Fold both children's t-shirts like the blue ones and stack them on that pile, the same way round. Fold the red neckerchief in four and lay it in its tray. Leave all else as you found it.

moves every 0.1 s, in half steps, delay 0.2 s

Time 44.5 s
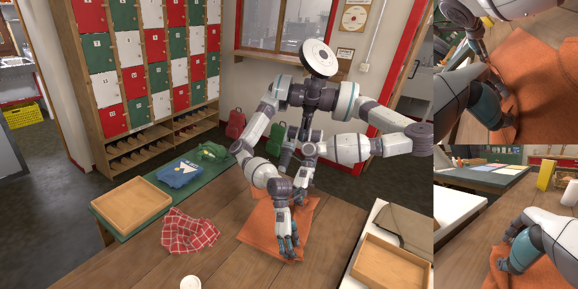C530 R585715407543587475449500414040t522527653i530588655m505588655e542693554 L611716481515599491550500586040t521472653i530412654m506412654e721625474

R469442517510500517500 L496448505502500505500
R463448519514498523500 L488452508504500506500
R460450522516498524500e472444484 L479454513506500507500
R454454526518500525500e471442486 L468456519505500509500
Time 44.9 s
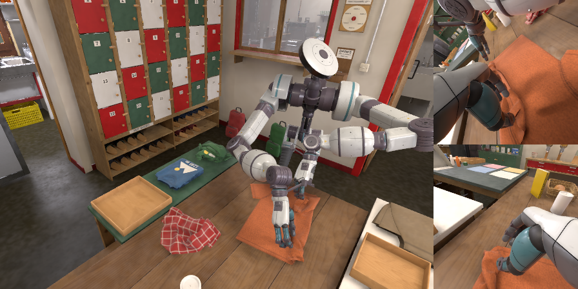C530 R579703411535591478449499414040t522527653i530588655m505588655e538686553 L611705482512599492550501586040t521472653i530412654m506412654e724620475

R448460530517500527500 L459458524505500509500
R445464531517500527500 L450462531507500509500
R448472530514500523500 L449468532505500509500e466500494
R460484522511500516500 L461480525504500506500e475530493
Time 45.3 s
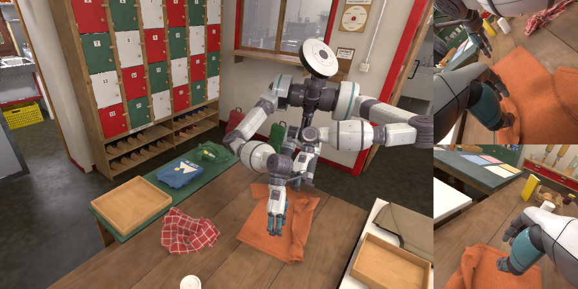C530 R569694417517598489450499414040t522527653i530588655m505588655e532676550 L603696486506600496550500586040t521472653i530412654m506412654e722616475

R475494513509500510500 L474490515e488562493
R483500510508500508500 L483498510501502503500e495608496
R482492507503500508500 L489496504501500503500e500602500
R482498512503500508500 Le499560502
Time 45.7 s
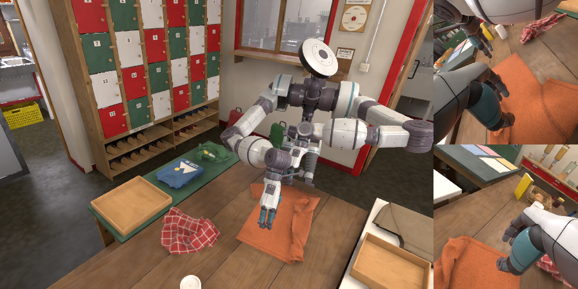C530 R560692422507600496449500414040t522527653i530588655m505588655e528670551 L595692491503600499550500586040t521472653i530412654m506412654e716621474

R485496509
hold
R500500500502500501500
hold
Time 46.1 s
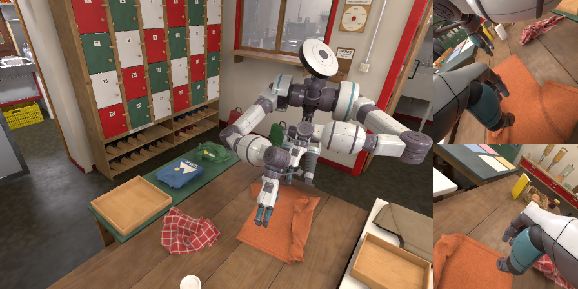C530 R557691424503600498449499414040t522527653i530588655m505588655e527669552 L594691492502600499550500586040t521472653i530412654m506412654e716635474

hold
Rt500498501i500503501m500498499
Rt499488502i498515503m501484489
Rt499473502i495525502m502473470
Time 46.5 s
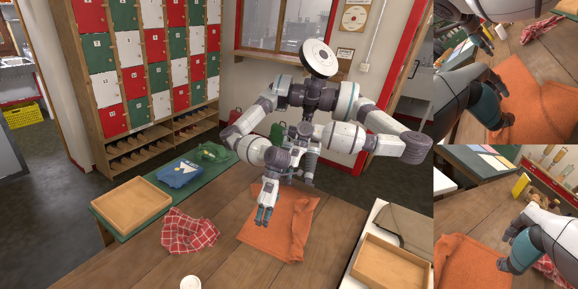C530 R557691424502600498449500414041t522527653i530588655m505588655e527668551 L595692491502600499550500586040t521472653i530412654m506412654e716635474

Rt500466499i493534498m503470452
Rt500471496i496525496m500483454
Ri495518495m500492473
Rt500492498m501497490
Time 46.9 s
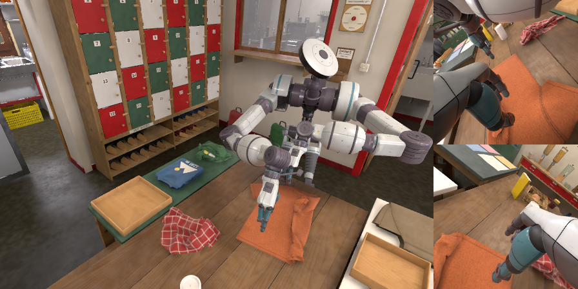C530 R557691424502600498449500414064t521503656i527612658m507562625e527668551 L594692492502600499550500586040t521472653i530412654m506412654e716635474

Rm501500494
Rt501503501i499499500
R495502502499500497500t500509502i499495501
R489502506t500512502i499493501
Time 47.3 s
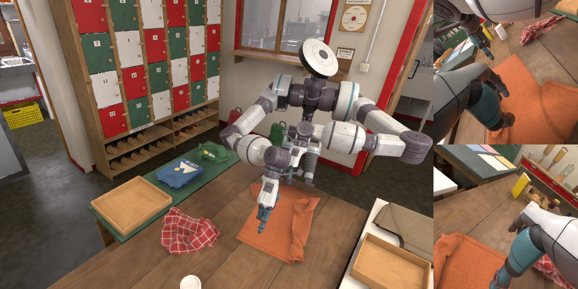C530 R557691424502600498449500414084t521486652i522627654m508554595e527668551 L594692492502600499550500586040t521472653i530412654m506412654e716635474

R473504512496500494500t500512501i500493500
R459506519494498489500t500510500i500494499
R446510525492498483500t500509499i500496498
R442512527488500482500t500508499i500495498e459522561 L497500501
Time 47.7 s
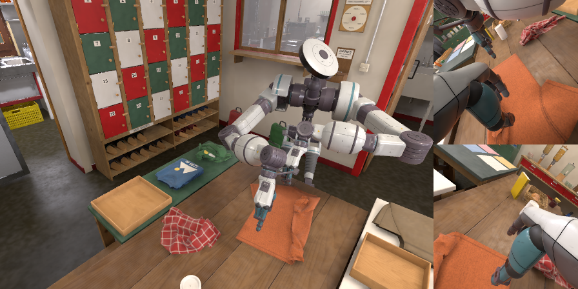C530 R553691425505600496449500414065t522500654i521615656m509555593e525669554 L595692491502600499550500586040t521472653i530412654m506412654e716635474

R442520527487502479500t500509499i500494499e459524565
R448522525489500480500t500510500i500491500
R454526521489500480500t500511500i500490500
R459528519489500480500t500511500i500489500
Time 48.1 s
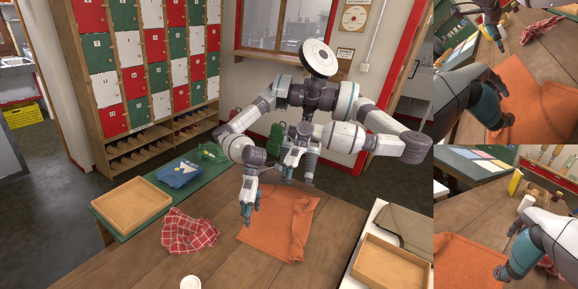C530 R542694430519598489450500414050t522510653i522608654m509555593e517674566 L594692492502600499550500586040t521472653i530412654m506412654e716635474

R466530518487500479500t500510500i500489500
R470530513487500479500t500509500i501489500
R478534510489500480500t500508500i501490500
R484536506489500480500t500502500i500496500m500500499
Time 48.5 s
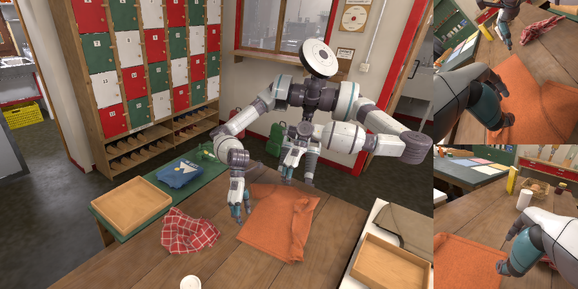C530 R535700434533593481450500413031t522523653i522594654m509555593e512680577 L594692492502600499550500586040t521472653i530412654m506412654e716635474

R494538504491500485500t501513497i502486497m500500496
R499540502t500499500i500499500m499500500
R503540499m500500501
R505542498t500507499i500494499m500499500
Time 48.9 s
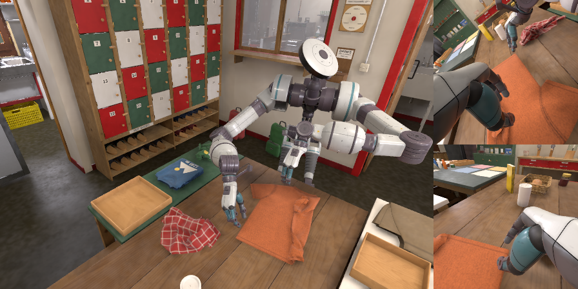C530 R532707435543587475450500413015t522533652i523582653m509555591e512687584 L594692492502600499550500586040t521472653i530412654m506412654e716635474

R505534498t500499501i500501501m500500501
R505524498t500506499i500496499m500500499e501504503
R503510499t499496501i499505501m500501501
R500502500m500500501
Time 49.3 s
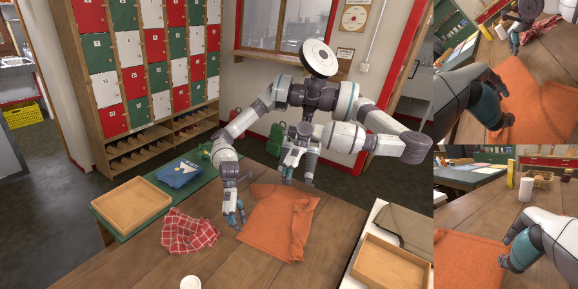C530 R533715435543587475450500413014t522534653i523582654m508554592e514691585 L594692492502600499550500586040t521472653i530412654m506412654e716635474

hold
hold
Rt500499500
hold
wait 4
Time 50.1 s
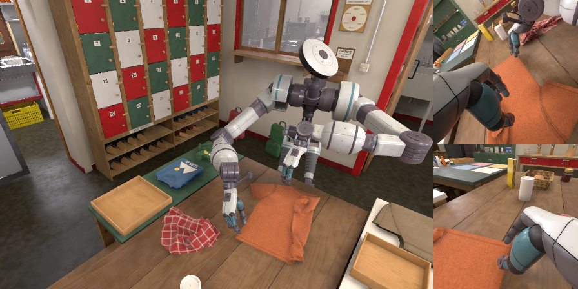C530 R534716435543587475450500413018t521531653i523585654m509554593e514690585 L594692492502600499550500586040t521472653i530412654m506412654e716635474

hold
L503500499
L506500496498500499500
L511498494
L514498493499500497500e513486501
L516498489498500495500e513478499
L518498488496502494500e508474501
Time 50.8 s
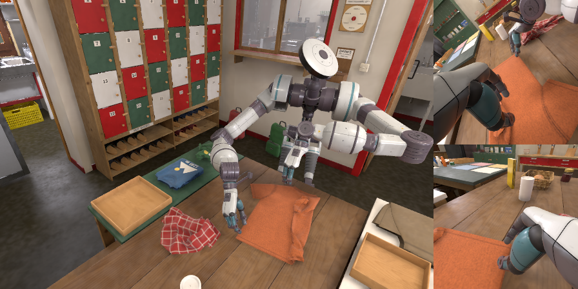C530 R534716434543587475450500413018t521531653i523585654m509554593e514690585 L596691491502600498550500586040t521472653i530412654m506412654e717634474

R500502500 L523498488496502494500e514476502
L526496485496500494500e516474503
L529496484497500492500e521470502
L533496484497500492500e520468504
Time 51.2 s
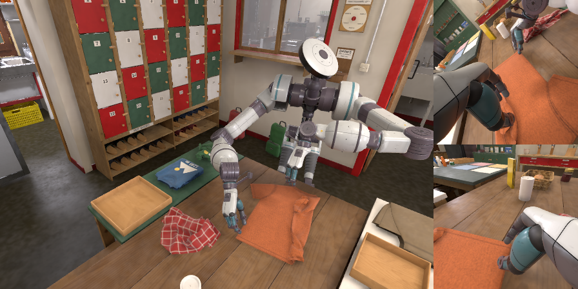C530 R534716434543587475450500413018t521531653i523585654m509554593e514690585 L600691488506600496551501586040t521472653i530412654m506412654e720629474

L537496481497500492500e524466506
L539496480498500490500e525466507
L543490477496500489500e529460508
L547490477496498489500e528458510
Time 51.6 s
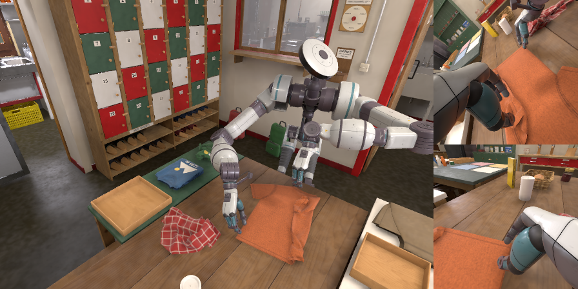C530 R534716435543587475450500413018t521531653i523585654m509554593e514691585 L608690484512599493551500586040t521472653i530412654m506412654e724623475

L551492478496498489500e532456512
Re500500500 L553490477498498490500e538456514
L556488476498498490500e536456518
L560488476497498488500e538456518
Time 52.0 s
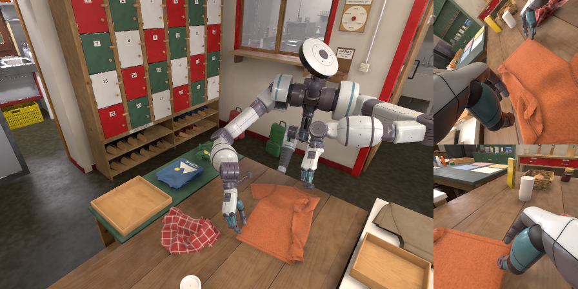C530 R534716434543587475450500413018t521531653i523585654m509554593e514690585 L617689480518598491550499586040t521472653i530412654m506412654e731615477

L562486477497498488500e539454521
L564486478498496488500e543458523
L568486479500496489500e547456527
L570484480499496491500e547454531
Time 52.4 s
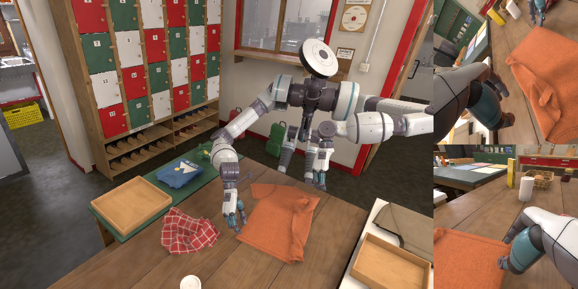C530 R534716434543587475450500413018t521531653i523585654m509554593e514690585 L630686475526596489549497587040t521472653i530412654m506412654e740605481

L573482483499494491500e551458533
L573484488500494489500e549466532
L575484489502494490500e550464537
L574486490504494491500e549466538
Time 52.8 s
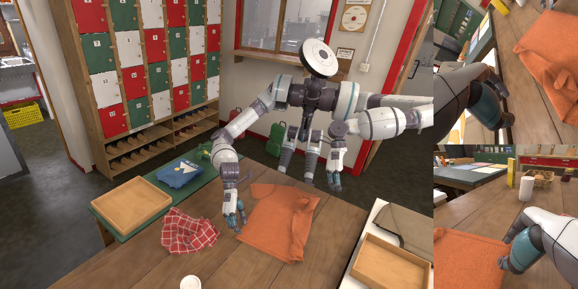C530 R534716434543587475450500413018t521531653i523585654m509554593e514690585 L647683470533594490545494589040t521472653i530412654m506412654e750597487

L574484495503494493500e552468542
L574486499505494493500e555476543
L573486503504494495500e555480545
L569490506506494496500e555486545
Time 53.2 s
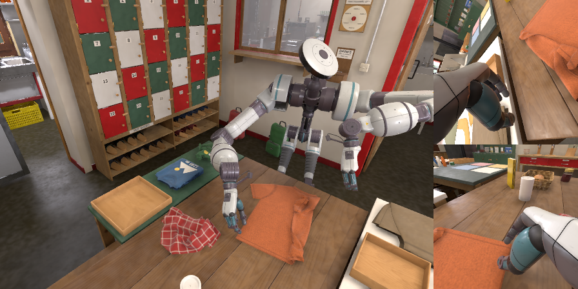C530 R534716434543587475450500413018t521531653i523585654m509554593e514690585 L661680469538592492542490590040t521472653i530412654m506412654e762590496

L568492510508494497500e551484548
L564494512507494499500e551490548
L560494517507494499500e552498546
L557498520508494501500e549502547
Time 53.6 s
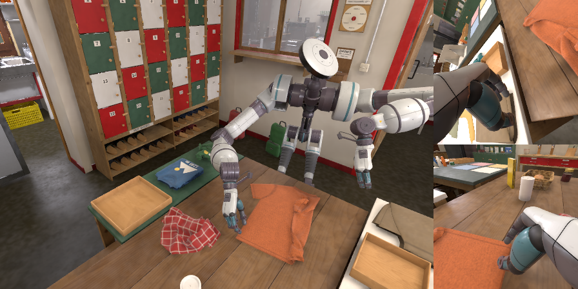C530 R534716434543587475450500413018t521531653i523585654m509554593e514690585 L678678471541591499537485592040t521472653i530412654m506412654e774587506

L551500522509494504500e549504549
L546496520508492506500e549514547
L539494515507488509500e552524546
L534488508504482517500e553536549
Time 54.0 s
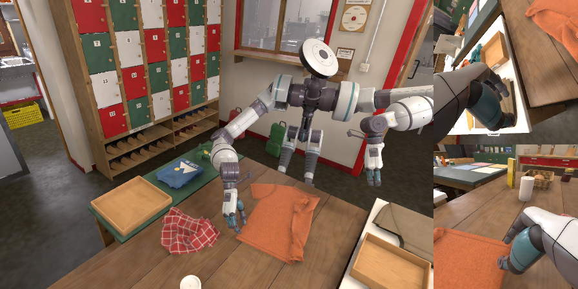C530 R534716434543587475450500413018t521531653i523585654m509554593e514690585 L689677475538592506534480592040t521472653i530412654m506412654e785588517

L528482501501476522500e553548549
L522478494500472526500e550560546
L517478490499470528500e545566541
L514476488498470530500e542574540
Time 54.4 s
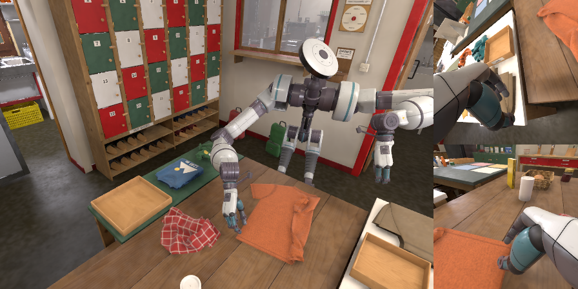C530 R534716434543587475450500413018t521531653i523585654m509554593e514690585 L696674477524596512523482596040t521472653i530412654m506412654e797596527

L507478488498470530500
L502482490500472530500
L497486492501478529500
L493492495502484525500
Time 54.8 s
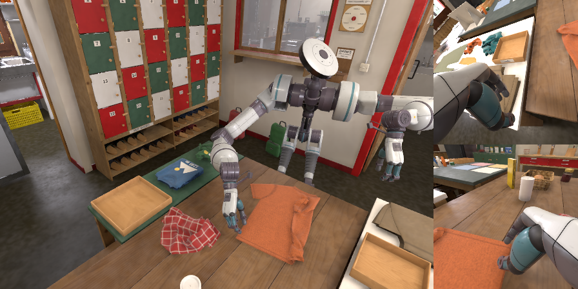C530 R534716435543587475450500413018t521531653i523585654m509554593e514690585 L697669475499599514505486599040t521472653i530412654m506412654e806612536

Re500500500 L492500499503494519500e505570509
L487510501502506512500e499570502
L482520505499516506500e494572498
L479530508499524502500e490570493
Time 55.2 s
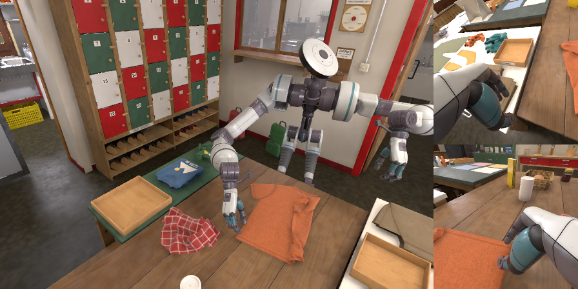C530 R534716434543587475450500413018t521531653i523585654m509554593e514690585 L695668474481597515499485599040t521472653i530412654m506412654e809629539

L475534509500528500500e487566490
L471530507498528499500e484564487
L467528510496530498500e482560486
L462526512496530498500e476556479
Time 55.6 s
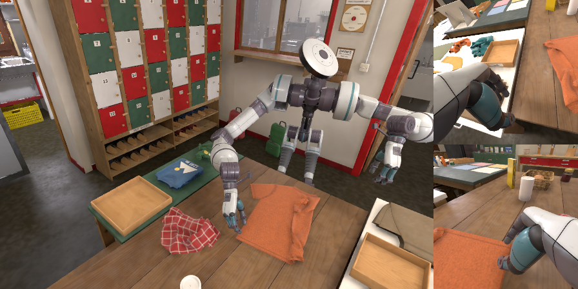C530 R534715434543587475450500413018t521531653i523585654m509554593e514690585 L690674475483597518516485598040t521472653i530412654m506412654e808644538

L459522509496530500500e475550478
L458522510494530499500e471546477
L457520510494530499500
L456516511494528499500
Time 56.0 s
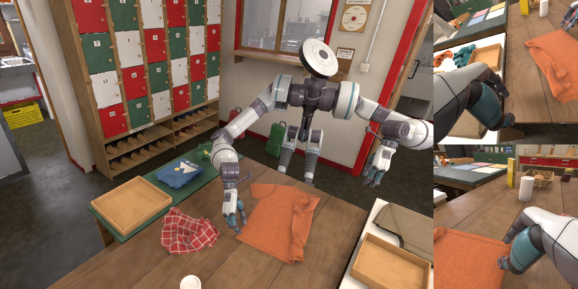C530 R534716434543587475450500413018t521531653i523585654m509554593e514690585 L682679477488598518537488592040t521472653i530412654m506412654e803656534

L457514510494528499500
L456512511494528499500e470528474
L456510511494526499500e472524475
L458508510492526499500e472522475
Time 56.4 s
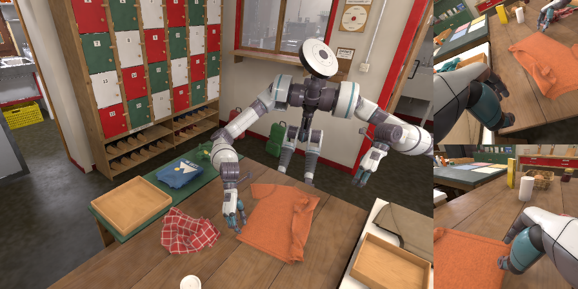C530 R534716434543587475450500413018t521531653i523585654m509554593e514690585 L673683480493599515556492583040t521472653i530412654m506412654e796665528

L458506510492524499500e472522475
L460506511494522499500e471520477
L463504510494522499500e472520479
L466504509494520499500e476512479
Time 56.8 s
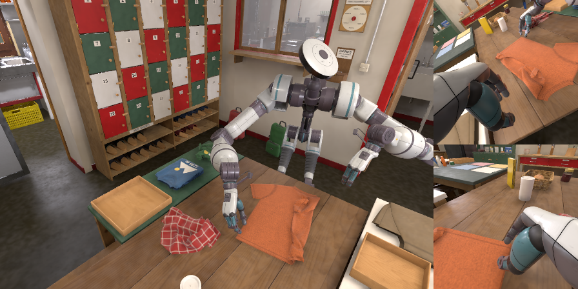C530 R534716434543587475450500413018t521531653i523585654m509554593e514690585 L666685481496599511568495573040t521472653i530412654m506412654e790670522

L468502508492518499500
L470500509494518499500
L473500508494516499500
L477502508496514500500e484504487
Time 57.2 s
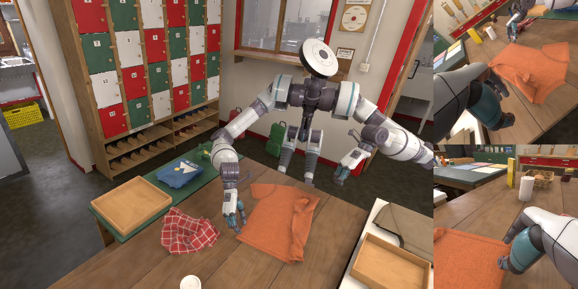C530 R534716434543587475450500413018t521531653i523585654m509554593e514690585 L658685483499600506578497562040t521472653i530412654m506412654e784673518

L480500507496512500500e488500488
R500500500 L484500506496510500500e489500491
L485500504496508500500e488506493
L489500504498506499500e494502493
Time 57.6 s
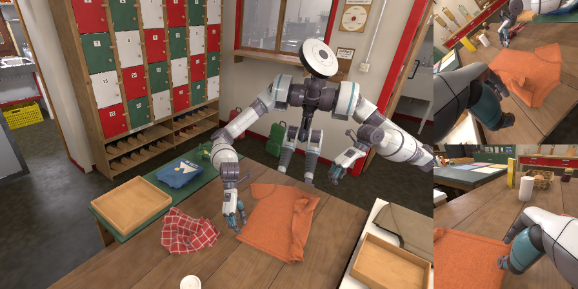C530 R534716434543587475450500413018t521531653i523585654m509554593e514690585 L653685485500600502585499553040t521472653i530412654m506412654e780675514

L492500503500504500500
hold
hold
hold
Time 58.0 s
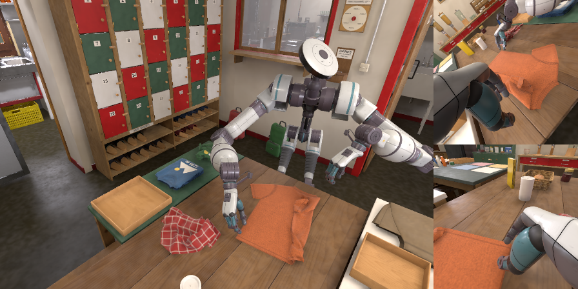C530 R534716434543587475450500413018t521531653i523585654m509554593e514690585 L651686485500600500587500549040t521472653i530412654m506412654e778675513

Lt500501500i500498501m500501500
Lt499510502i498488503m500510495
Lt499524502i495473502m501529472
Lt500533500i493469499m502530454
Lt501531497i494472496m503520453
Lt501520496i496484496m501507471
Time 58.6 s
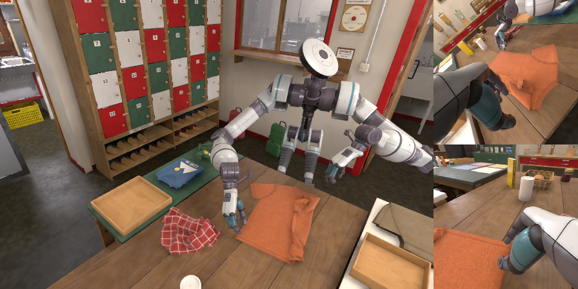C530 R534716434543587475450500413018t521531653i523585654m509554593e514690585 L651685485500600501587500549050t521482655i528399657m505425646e778675513

Lm500503487
Lt500504499m500501492
hold
L496500500t500491502i500502501
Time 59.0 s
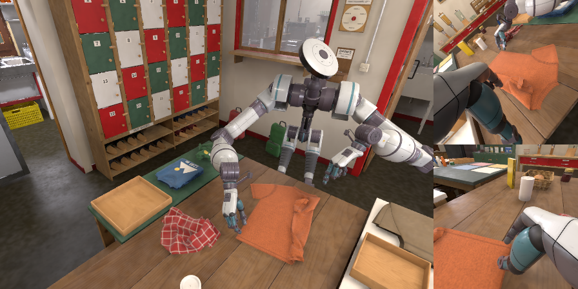C530 R534716434543587475450500413018t521531653i523585654m509554593e514690585 L651685485500600500587500549084t521512652i522371653m508446599e778675513

L486500503498498499500t500487502i500506502
L471500507498496499500i500509502
L451500514500492500500t500491500i500510501
L431502518500488500500t500492500i500510500
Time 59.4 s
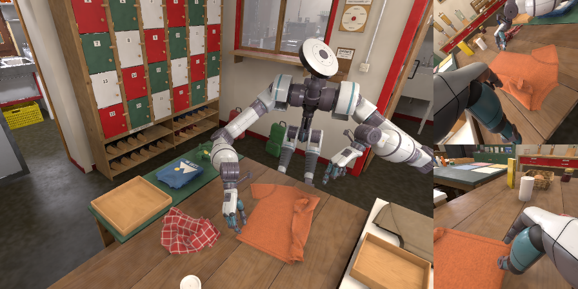C530 R534716434543587475450500413018t521531653i523585654m509554593e514690585 L650686486500600500587500550076t521506654i522374654m508446594e777676512

L417504521500486500500t500491499i500510499
L412506523498486499500t500490500i500510500
L412506523498484499500t500490500i500510500
L414506524498484499500t500489500i500510500
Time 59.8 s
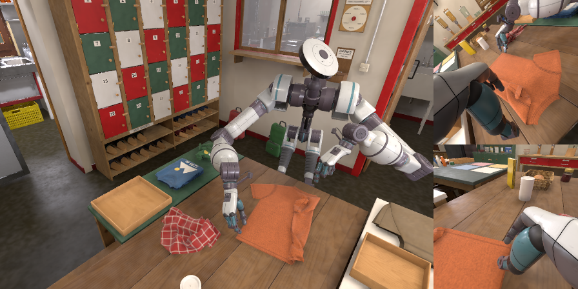C530 R534716434543587475450500413018t521531653i523585654m509554593e514690585 L636686489500600500583500556058t522495654i522387655m508446593e760684504

L415508525500484500500t500491500i500511500
L417510525498486499500t500491500i500511500
L418512524497486501500t500491500i500511500
L421514522497484501500t500491500i501511500
